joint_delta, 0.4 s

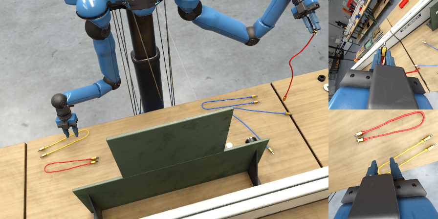R joints 59 -4 122 12 -108 -44, 298 -490 133, 25 -4 -97, -17 -98 0, 38. L joints 76 53 110 62 -110 -76, 385 669 602, 88 12 -46, -33 -55 -77, 15. Torso joints 833. Base. Camera 1206 -140 1473, -57 10 -82, 24 97 -6

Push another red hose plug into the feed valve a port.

L500500500500500500485 B500500500
